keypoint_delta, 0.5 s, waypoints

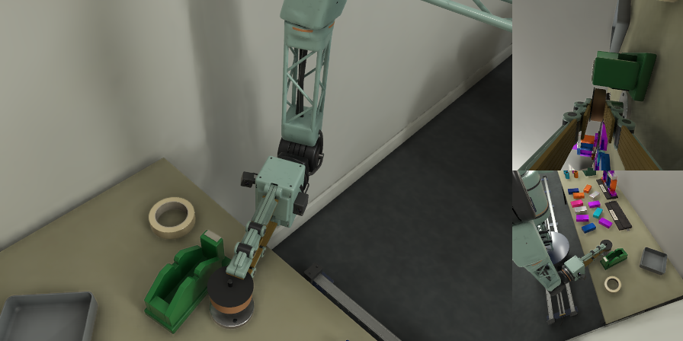R -30 679 422, -38 -1 -93, 0 100 -1, 26. Camera 742, 0 71 70, 100 0 0

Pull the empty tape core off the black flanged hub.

R501500502499485500499516500
